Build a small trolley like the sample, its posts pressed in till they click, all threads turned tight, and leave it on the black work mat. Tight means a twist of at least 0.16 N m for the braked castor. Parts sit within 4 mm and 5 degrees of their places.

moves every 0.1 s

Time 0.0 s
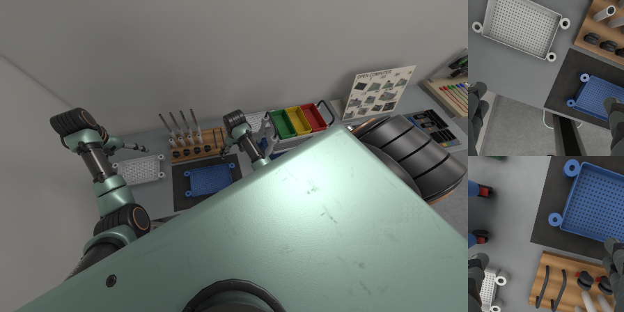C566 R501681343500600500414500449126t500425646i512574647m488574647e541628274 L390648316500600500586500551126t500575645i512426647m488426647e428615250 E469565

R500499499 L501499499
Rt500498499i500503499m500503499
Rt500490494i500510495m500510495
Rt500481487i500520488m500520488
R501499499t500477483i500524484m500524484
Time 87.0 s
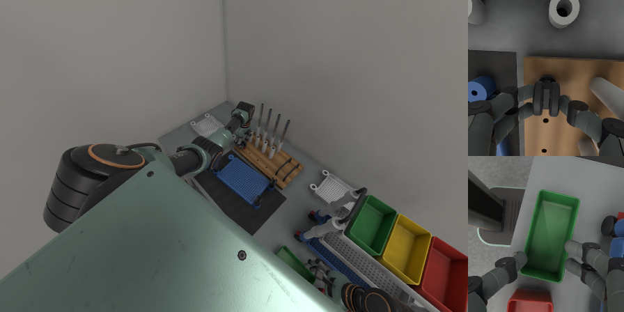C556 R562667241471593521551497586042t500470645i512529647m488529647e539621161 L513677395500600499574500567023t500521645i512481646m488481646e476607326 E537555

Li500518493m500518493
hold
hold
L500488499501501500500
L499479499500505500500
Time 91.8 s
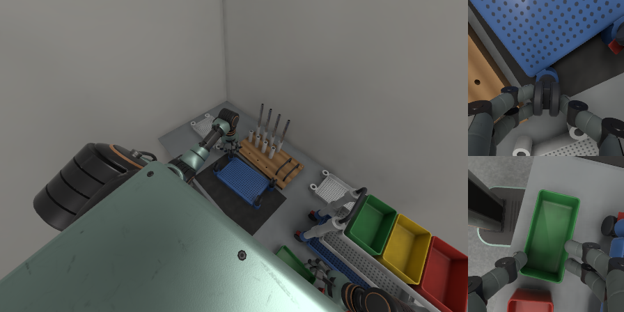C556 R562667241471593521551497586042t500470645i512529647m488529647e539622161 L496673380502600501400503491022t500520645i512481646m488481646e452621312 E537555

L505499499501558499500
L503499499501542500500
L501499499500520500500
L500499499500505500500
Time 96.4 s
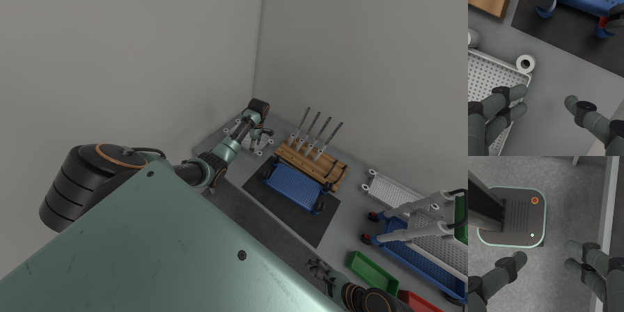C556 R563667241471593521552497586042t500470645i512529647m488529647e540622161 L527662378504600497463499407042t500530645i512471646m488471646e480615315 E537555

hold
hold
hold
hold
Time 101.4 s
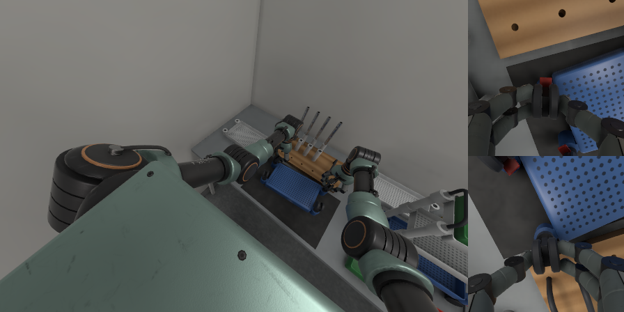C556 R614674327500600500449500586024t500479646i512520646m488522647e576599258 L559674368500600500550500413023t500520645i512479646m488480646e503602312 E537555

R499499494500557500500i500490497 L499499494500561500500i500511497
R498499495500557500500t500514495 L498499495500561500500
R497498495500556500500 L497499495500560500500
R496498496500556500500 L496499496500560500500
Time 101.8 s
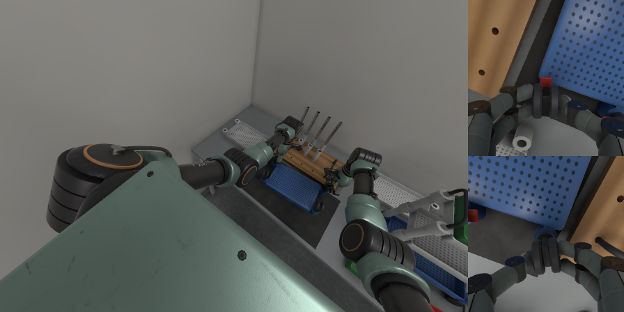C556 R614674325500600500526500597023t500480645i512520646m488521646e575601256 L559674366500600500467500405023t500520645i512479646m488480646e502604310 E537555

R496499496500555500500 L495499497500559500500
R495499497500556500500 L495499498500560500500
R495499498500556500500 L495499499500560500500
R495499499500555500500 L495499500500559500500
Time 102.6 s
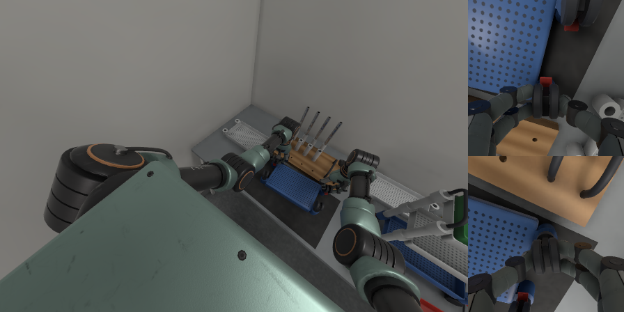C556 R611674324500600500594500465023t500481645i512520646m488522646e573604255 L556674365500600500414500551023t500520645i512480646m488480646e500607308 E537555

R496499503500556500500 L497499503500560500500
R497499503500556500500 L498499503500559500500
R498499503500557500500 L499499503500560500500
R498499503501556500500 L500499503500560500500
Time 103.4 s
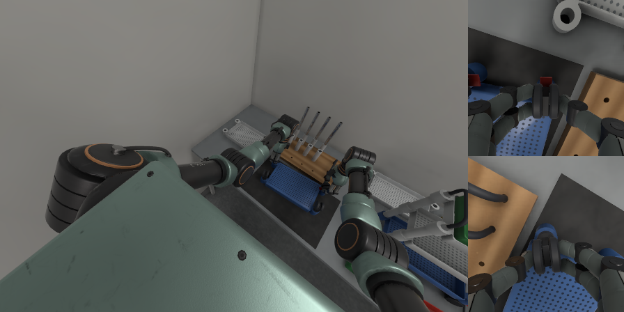C556 R610674327500600499477499403024t500480645i512521646m488522647e574601257 L555674368500600499549501587024t500520645i512479646m488480646e500605311 E537555

R500492499501502500500t500498500i500502500m500502500 L501492498t500502500i500498500m500498500
R500487499501495500500t500496500i500503500m500503500 L501488498501495500500t500503500i500497500m500497500
R499485498500474500500t500495500i500504500m500504500 L499486498501474500500t500504500i500496500m500495500
R499487498500453500500t500493500i500505500m500505500 L498487498500453500500t500506500i500495500m500494500
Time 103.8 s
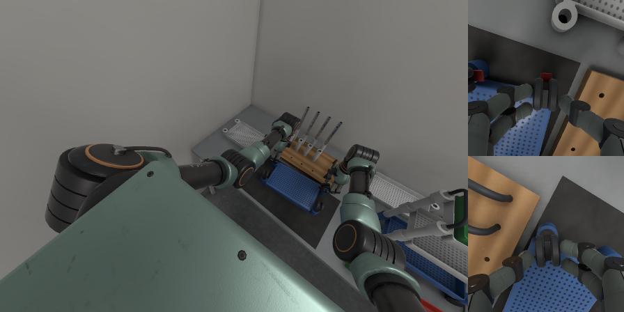C556 R610671327500600501481500402029t500478645i512524647m488525647e572603256 L556671368500600500545500589029t500523645i512477647m488477647e500605310 E537555

R499492498500441500500m500502500 L498492498499441500500m500496500
R499497499500439500500i500502500 L499497499500439500500i500498500
R499500498500438499500 L499499499500439500500
R499499498500439500500 L499499499500440500500
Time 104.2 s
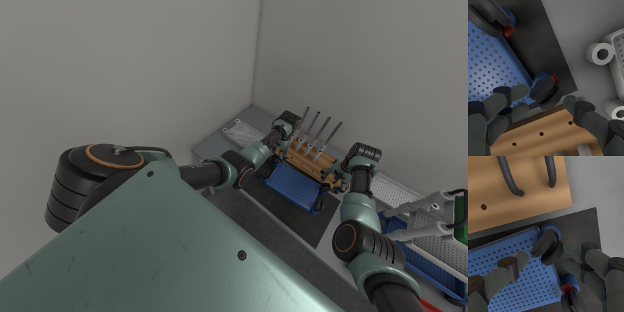C556 R610669327500600500567500426039t500472645i512528647m488528647e572603256 L555669368500600500457500590039t500528645i512473647m488473647e500606310 E537555

R499499498500440500500 L499498499500440500500
R499498499500440500500 L499499499500439500500
R499499498500438500500 L499499498500438500500
R499499498500439500500 L499499498500439500500
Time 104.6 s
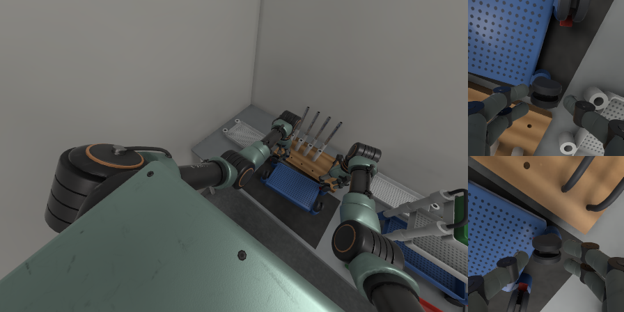C556 R610669327500600500600500501039t500471645i512528647m488528647e572603256 L555669368500600500404500527039t500528645i512473647m488473647e500606310 E537555

R500499498500439500500 L499499498500439500500
R500499498500439500500 L500499499500439500500
R500499499500440500500 L500499499500440500500
R499501499500439500500 L500500499500439500500
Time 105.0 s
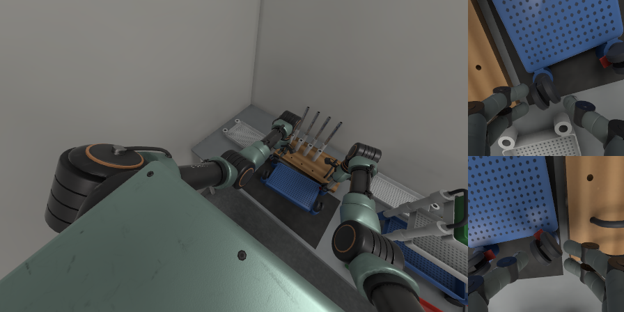C556 R610669326500600500564500577039t500471645i512528647m488528647e572603256 L555669368500600500417500444039t500528645i512473647m488473647e500606310 E537555

R499501499501450500500 L499501498500450500500
R499500498501472500500 L499501498500472500500
hold
L499499499
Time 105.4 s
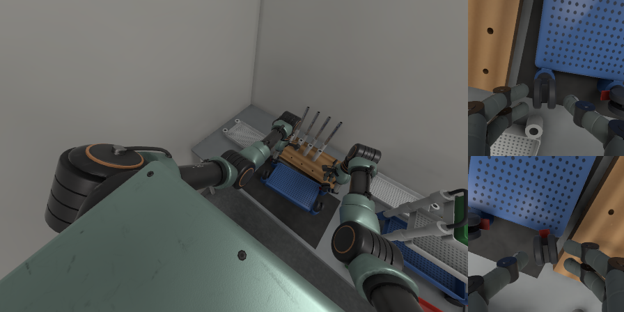C556 R610669326500600500524500597039t500471645i512528647m488528647e572603256 L555669367500600500450500413039t500528645i512473647m488473647e500606310 E537555

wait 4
R499498499
hold
hold
hold
R500504498500495500500t500505500i500495500m500495500 L500504499500498499500t500496500i500505500m500505500
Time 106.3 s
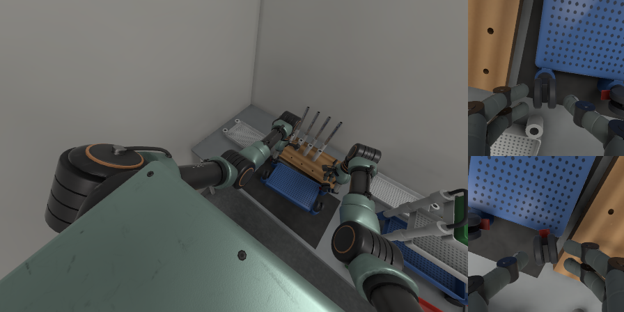C556 R610669326500600500524500597039t500472645i512528647m488528647e572603256 L555669368500600500450500413039t500528645i512473647m488473647e500606310 E537555

R500510498500491500500 L500510499500495499500
R500512498t500505500i500495500m500495500 L499511500t500496500i500505500m500505500
R500508499t500505500i500495500m500495500 L499508500t500496500i500505500m500505500
R500503499t500505500i500495500m500495500 Lt500496500i500505500m500505500
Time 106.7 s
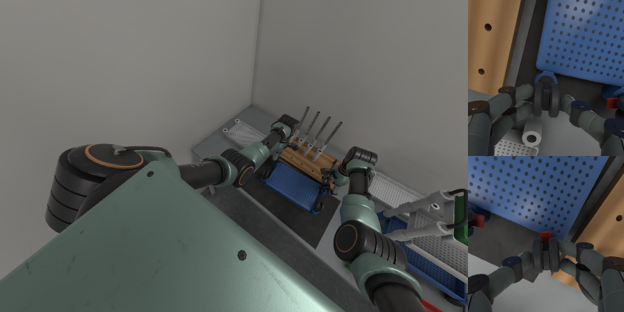C556 R610674326500600500516500599027t500478645i512522647m488522647e573603256 L555674368500600499454500411028t500523645i512478647m488479647e500605311 E537555

R500500499500503500500t500505500i500495500m500495500 L500501499501504500500t500496500i500505500m500505500
R500499500500523500500t500501500i500499500m500499500 L500499500501524500500t500496500i500500499m500499500
R500499501500546500500t500506498i500496499m500496499 L501499501500546500500t500496499i500504499m500503499
R501500502500559500500t500511496i500493497m500492497 L502499502500558500500t500491496i500508497m500507497
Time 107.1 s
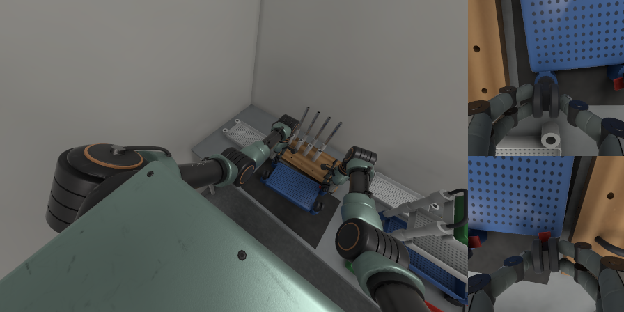C556 R611674327500600500555500583024t500479646i512520647m488521647e574601257 L556674369500600500421500438025t500521646i512479647m488480647e501604311 E537555

R502500502500560500500t500515494i500489496m500488496 L503499502500560500500t500487495i500513496m500512496
R502499502500560500500 L503499500500560500500
R503499501500561500500 L503499500501561500500
R503499500500562500500 L503499499501562500500
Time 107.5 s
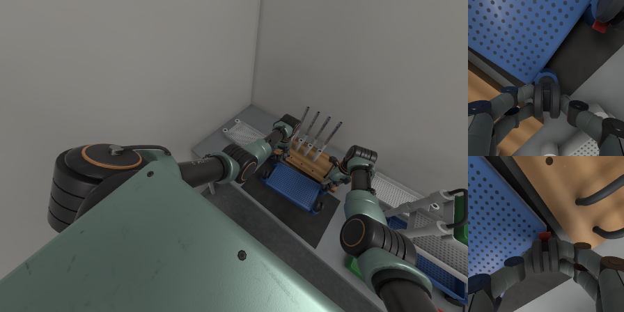C556 R612674328500600500599500515023t500480645i512519646m488520647e576598259 L558674369500600500401500517023t500521645i512481646m488481646e502602313 E537555

R503499499500562500500 L503498498500562500500t500487495m500509497
R503499499500562500500 L503499498500562500500
R503499498500561500500 L503499497500561500500
R503499497500560499500 L502498497501561500500
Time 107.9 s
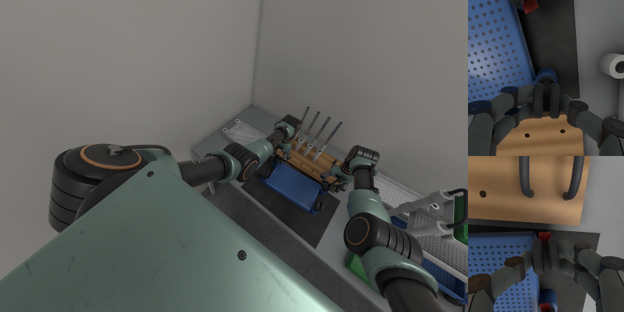C556 R613674328500600500582500442023t500480645i512519646m488520647e577597259 L559674369500600500441500581023t500521645i512481646m488481646e503601313 E537555

R502499496500560500500 L502498496500560500500
R501499495500560500500 L501499495500560500500
R501499495501562500500 L500499495500562499500
R500498495500552499500t500508497i500494498m500493498 L499498495500552499500t500492497i500507498m500506498
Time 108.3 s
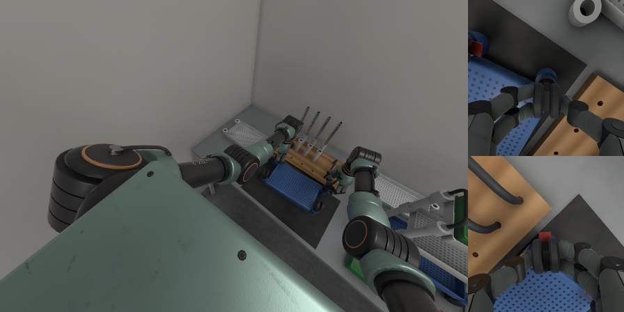C556 R614674326500600500501500400023t500480645i512520646m488520647e577599258 L559674367500600500531500595023t500521645i512481646m488481646e503602312 E537555

R499498497500530500500t500501500i500499500m500499500 L499498496500530500500t500499500i500501500m500501500
R499495498t500499500i500501500m500501500 L499495497t500501500i500499500m500499500
R499491499t500497500i500502500m500502500 L499491498t500502500i500497500m500497500
R499487499500491500500t500496500i500503500m500503500 L499487498500491500500t500503500i500496500m500496500
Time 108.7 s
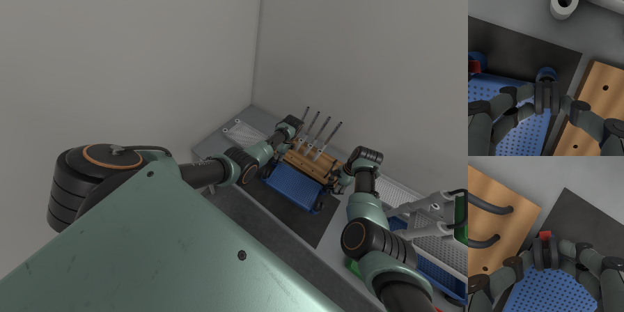C556 R614672326500600500485500401028t500478645i512522647m488523647e576600257 L559672366500600500546500589028t500524645i512479646m488479646e503603310 E537555

R499486498500469500500t500494500i500506500m500506500 L499486498500469500500t500505500i500494500m500494500
R498488498500450500500i500506499m500505499 L498488499500449500500m500494500
R498493498500441500500i500504500 L498493499500441500500
R499497499500440500500t500498500m500501500 L498497499500441500500i500498500
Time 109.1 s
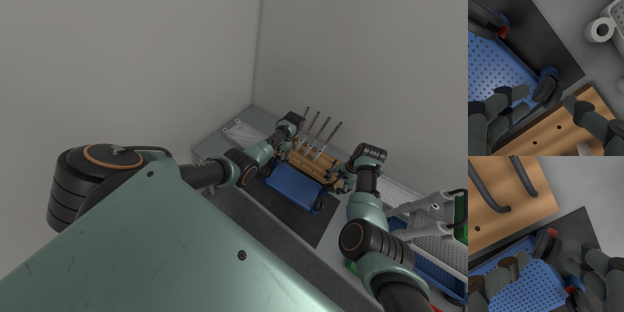C556 R614669326500600500541500409038t500472645i512527646m488527646e575601257 L559668367500600500490500599037t500528645i512474647m488474646e503603310 E537555

R499499498500439500500 L499499498500439500500
R499498498500439500500 L499499499500439500500
R499498498500440500500 L499499499500439500500
R499499498500438500500 L498499499500438500500
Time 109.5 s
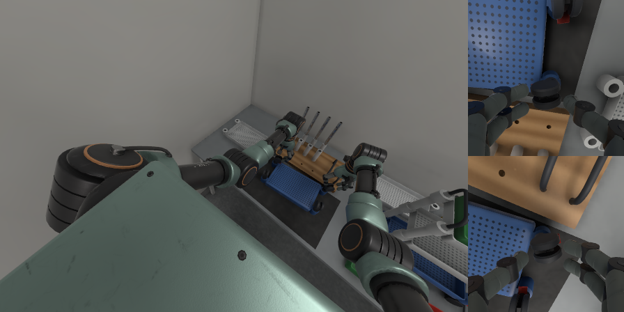C556 R614668326500600500596500472039t500471645i512528647m488528647e575601257 L559669366500600500418500557039t500528645i512473647m488473646e503604310 E537555

R499499498500439500500 L499499498500440500500
R499499498500439500500 L499499498500440500500
R499499499500439500500 L499498498500439500500
R499499499500439500500 L499498499500438500500
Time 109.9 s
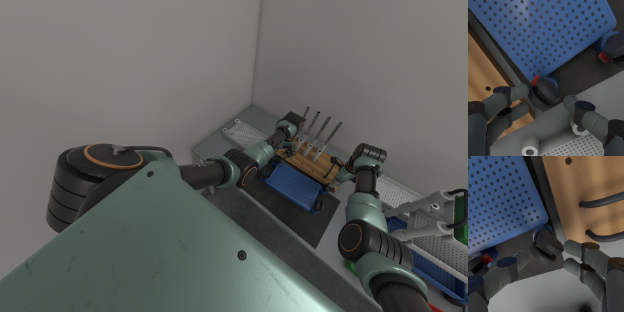C556 R614669326500600500578500562039t500471645i512528647m488528647e575601256 L559669366500600500406500466039t500528645i512473647m488473646e503604310 E537555

R500499499500439500500 L499500499500438500500
R500501498500439500500 L500501499500439499500
R500501498500453500500 L499501499500453499500
R499500498500476500500 L499500498500477500500
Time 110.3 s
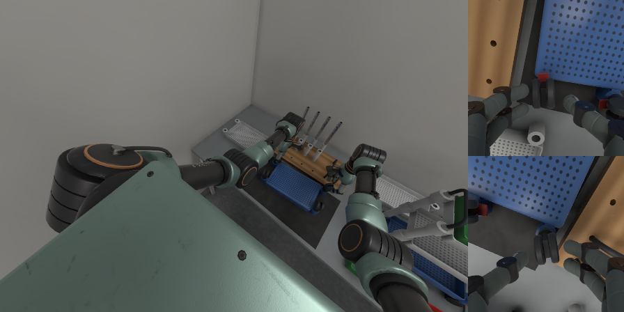C556 R614669326500600500521500598039t500471645i512528647m488528647e575601256 L559669366500600500449500414039t500528645i512473647m488473646e502604310 E537555

L499499499500494500500
hold
R499499499t500501500i500499500m500498500 L499499499t500499500i500501500
R499503499500499500500t500505500i500495500m500494500 L500503499500499500500t500495500i500505500m500504500
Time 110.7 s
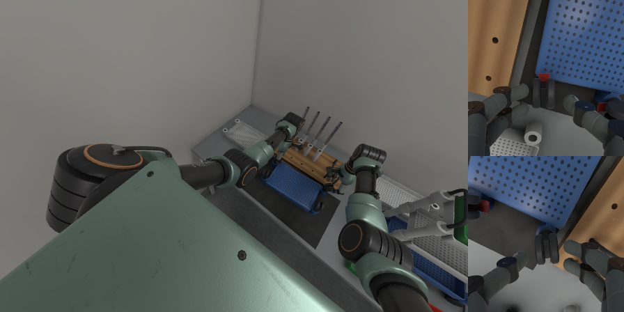C556 R614669326500600500515500599038t500472645i512527647m488527647e575601256 L559669366500600500454500411038t500528645i512473647m488473646e503604310 E537555

R499508499500496500500 L501508501500497500500
R500510499500496500500t500505500i500495500m500494500 L501510502500497500500t500495500i500505500m500504500
R500509499t500505500i500495500m500494500 L500509501t500495500i500505500m500504500
R500505499t500505500i500495500m500494500 L499505499t500495500i500505500m500504500
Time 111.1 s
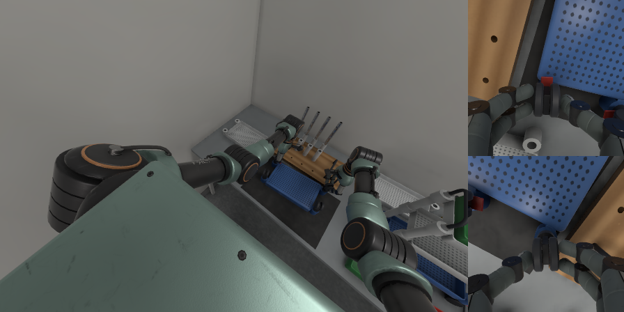C556 R614674326500600500511500599026t500478645i512522647m488521647e576600257 L560674367500600500457500410027t500522645i512479647m488478646e503601312 E537555

R499502498t500505500i500495500m500499499 L499502498t500501500i500505500m500504500
R498500497500515500500t500501500i500499500m500498499 L498500498501514500500t500501500i500501500m500504500
R498500496500538500500t500506498i500496499m500494498 L497500497500537500500t500499499m500499500
R497500495500555500500t500511496i500492497m500488497 L496500496500555500500t500492498i500505498m500502499
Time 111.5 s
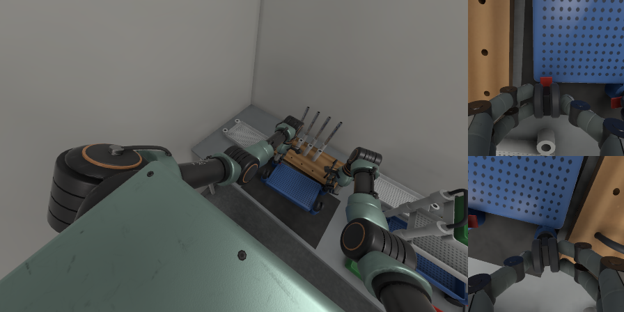C556 R614674325500600500543500590024t500479646i512520647m488521647e576600257 L560674366500600500430500428027t500523645i512479647m488480646e503602311 E537555

R496500495501559500500t500514494i500489496m500486496 L495499496500560500500t500486496i500510497m500506498
R495500496501561500500 L495499497500562500500t500484495i500513496m500510497
R495499497500561500500t500514495 L495499499500561500500t500486495
R495499498500561501500 L495499500500560500500i500513496
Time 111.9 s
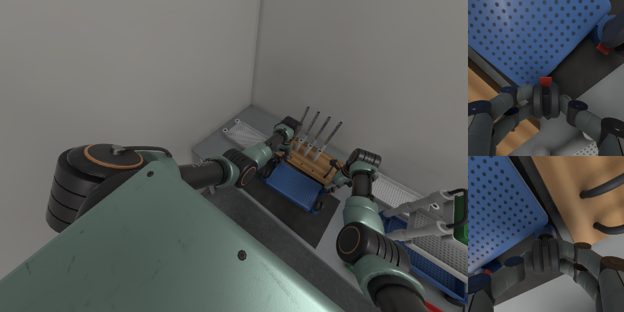C556 R613674325500600500596500527023t500480645i512519646m488520647e574603256 L558674366500600500400500506023t500521645i512480647m488481646e502604310 E537555

R494499499500561501500 L495499501501561500500
R494499500500561500500 L496499502501562500500
R495499501500560500500 L497499503500561500500
R495499502500561500500 L497499504500561500500
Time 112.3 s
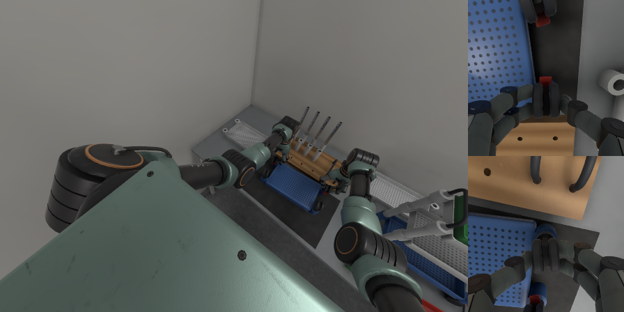C556 R611674325500600500584500445023t500480645i512519646m488520647e573604256 L556674367500600500439500579023t500520645i512480647m488481646e501605310 E537555

R496499503500562500500 L498499504500561499500
R497499503500561500500 L499499504501561500500
R498499504500562500500 L501499504501562500500
R499499504501557500500t500511496i500492497m500489497 L502499504500558500500t500489497i500511497m500507498
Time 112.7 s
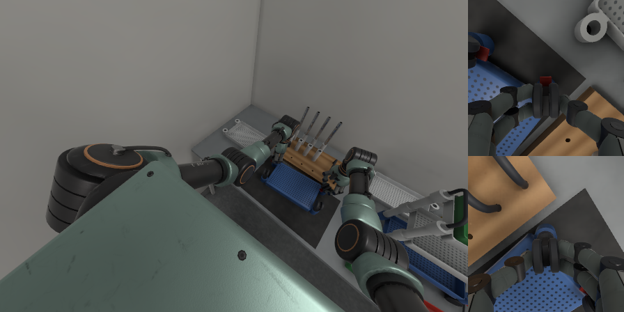C556 R611674326500600500513500401023t500480645i512520646m488520647e574602257 L556674369500600500520500598023t500520645i512480647m488481646e501604312 E537555

R499499502501539500500t500504499i500497499m500496499 L502498502500540499500t500496499i500504499m500503499
R499497501500516500500t500499500i500501500m500501500 L501497500t500501500i500499500m500499500
R499493500t500498500i500502500m500502500 L501493499t500502500i500498500m500498500
R499489499500498500500t500497500i500503500m500503500 L500488499500497500500t500503500i500497500m500497500
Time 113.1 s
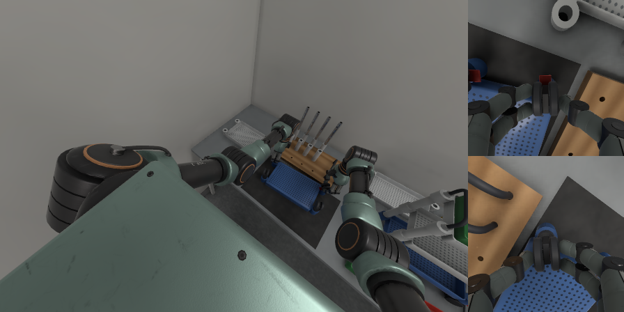C556 R610673327499600500489500401027t500478645i512522647m488523647e574601257 L556673369500600500543500590028t500522646i512477647m488479646e501603312 E537555

R500486498501479499500t500496500i500503500m500503500 L499485499500479500500t500504500i500496500m500496500
R500486498501456499500t500494500i500506500m500506499 L498486499500457500500t500505500i500495500m500494500
R499490498500442500500i500504500m500504499 L499491498500443500500t500504500
R499495499499439500500 L499496498500439500500t500503500i500498499
